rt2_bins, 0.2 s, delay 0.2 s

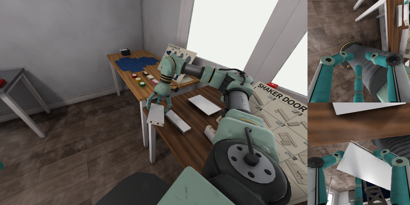R 422 -412 126, 0 35 -94, -64 72 27, 79, tips 0 -45 146, 41 23 146, -44 24 147. L 402 134 266, -2 -49 -87, 6 -87 49, 31, tips 0 27 145, 19 -11 144, -19 -11 144. Base. Head -44 38. Camera 87 -61 543, 57 -55 -62, -69 -72 0

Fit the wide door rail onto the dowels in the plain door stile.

0 133 169 139 145 144 104 140 128 128 128 128 128 128 128 128 128 140 89 137 111 123 126 174 128 128 128 128 128 128 128 128 128 128 128 128 128 128
